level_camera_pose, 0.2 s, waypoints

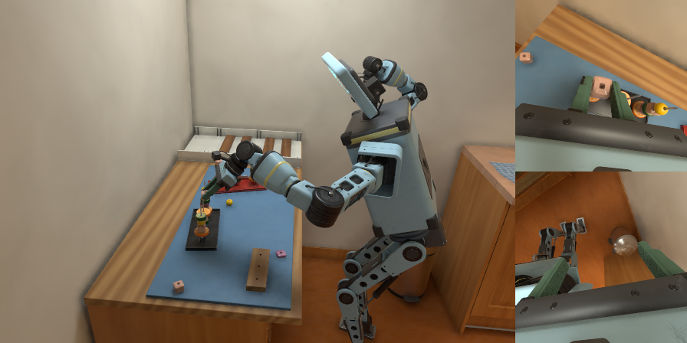R 555 566 1889, 0 100 0, 34 0 94, 110. L -161 665 1157, -70 70 -10, -16 -2 99, 28. Base. Camera 1761, 1 45 89, 100 -2 0
R639641722500600500534500594110 L460666539430570490484498599028 B500500500

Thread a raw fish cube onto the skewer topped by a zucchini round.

R639641722500600500535500594110 L456668539429570490484498599025
